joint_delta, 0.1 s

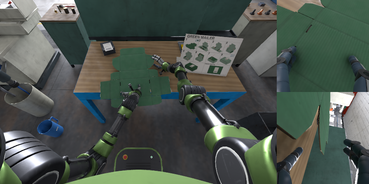R joints 7 47 25 51 -44 -96, 845 -137 905, 63 78 -2, -21 20 96, 100, tips 0 -59 145, 12 58 147, -12 58 147. L joints -28 -3 100 -13 -32 135, 592 58 844, 72 31 -62, 47 -88 10, 126, tips 0 74 145, 12 -72 146, -12 -74 145. Torso joints 606. Base. Head 0 58. Camera 100 -2 1597, 53 0 -85, 0 -100 0

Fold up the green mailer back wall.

R483505485553501442500t500500500i500500500m500500500 L514511493550464469488t500496501i500500500m500501501 B500500500 E500500
